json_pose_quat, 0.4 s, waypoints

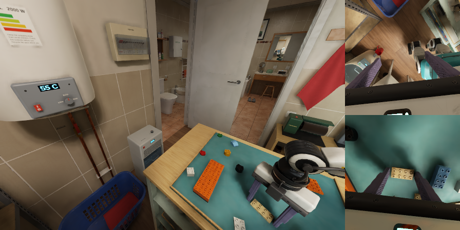R 235 -393 21, 0 0 -100, -98 -19 0, 73. L 232 292 324, 0 0 -100, 0 -100 0, 128. Base. Head -20 29. Camera 156 -31 501, 83 -29 -48, -34 -94 0
{"right": {"position": [0.235, -0.393, 0.021], "rotation": [0.001, -0.771, 0.637, 0.002], "gripper": 0.073}, "left": {"position": [0.232, 0.292, 0.324], "rotation": [0.000, 1.000, 0.000, 0.000], "gripper": 0.128}, "base": [0.000, 0.000, 0.000], "head": [-0.342, 0.499]}

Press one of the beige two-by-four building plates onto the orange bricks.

{"right": {"position": [0.234, -0.393, 0.021], "gripper": 0.049}, "left": {"position": [0.231, 0.292, 0.324]}, "base": [-0.001, 0.000, 0.001], "head": [-0.340, 0.499]}
